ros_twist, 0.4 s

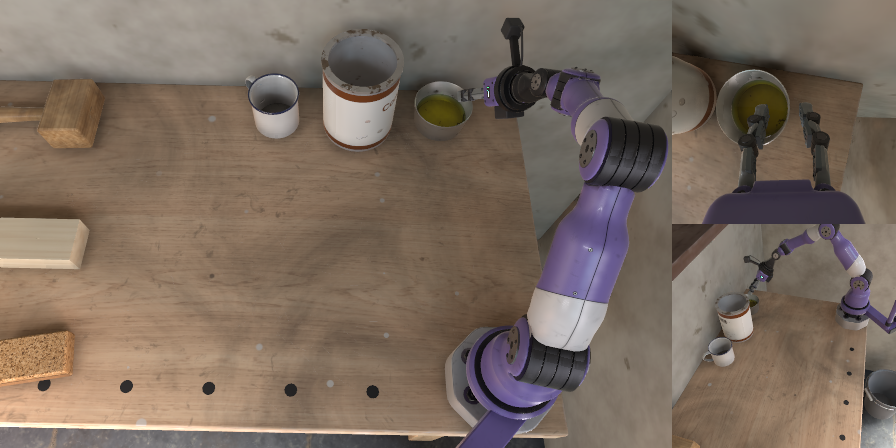R 335 -333 79, 57 -23 -79, -50 -86 -11, 34. Camera 80 266 799, 30 -31 -90, -69 -72 2

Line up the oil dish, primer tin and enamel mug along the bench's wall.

twist: {linear: {x: -0.042, y: 0.138, z: 0.144}, angular: {x: -0.18, y: 0.09, z: 0.29}}
gripper: {position: 0.076}
